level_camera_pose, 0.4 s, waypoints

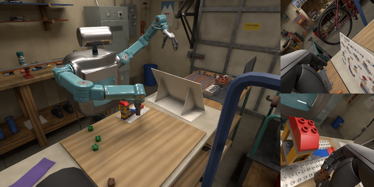R -11 581 892, 0 100 0, 10 0 99, 24, tips 15 26 124, 24 65 125, 7 64 125. L 221 250 1276, 0 100 0, -73 0 68, 96, tips 15 12 123, 21 -106 124, 4 -106 125. Base. Camera 657, 0 45 89, 100 -1 0
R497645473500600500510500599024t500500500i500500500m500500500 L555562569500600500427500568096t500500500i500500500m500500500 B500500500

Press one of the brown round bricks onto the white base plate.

R504647490500600500515500599009t502525492i498488496m499487495 L555563569
